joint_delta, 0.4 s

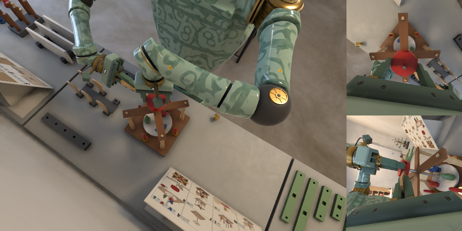R joints 42 51 -56 113 142 -46 -5, 399 -55 252, 1 99 -17, 50 -15 -85, 4. L joints 96 21 -90 110 125 -110 153, 399 43 258, 0 1 -100, 49 -87 0, 67. Torso joints 348. Base. Camera 642 237 832, -36 -18 -92, -54 84 5

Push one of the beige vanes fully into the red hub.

R505482490497482512507496 L499499499499498500500490 B500500500
